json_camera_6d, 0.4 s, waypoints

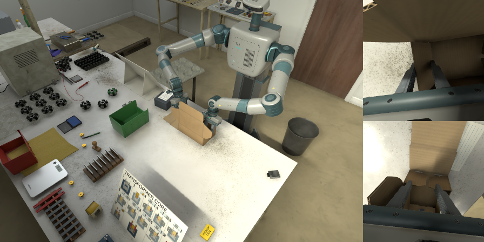R 18 -25 1651, 22 86 47, 68 -48 56, 66. L 176 89 1583, -11 79 60, -74 -47 48, 40. Base. Camera 2015, -1 -71 -71
{"right": {"position": [0.018, -0.025, 1.651], "rotation": [-0.699, -0.198, 0.687, 0.681, -0.477, 0.556], "gripper": 0.066}, "left": {"position": [0.176, 0.089, 1.583], "rotation": [-0.659, 0.395, -0.640, -0.743, -0.471, 0.475], "gripper": 0.040}, "base": [0.000, 0.000, 0.000]}

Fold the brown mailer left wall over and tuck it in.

{"right": {"position": [0.019, -0.013, 1.671], "rotation": [-0.698, -0.230, 0.678, 0.683, -0.499, 0.534], "gripper": 0.065}, "left": {"position": [0.183, 0.107, 1.591], "rotation": [-0.665, 0.395, -0.634, -0.739, -0.472, 0.481], "gripper": 0.011}, "base": [0.000, 0.000, 0.000]}
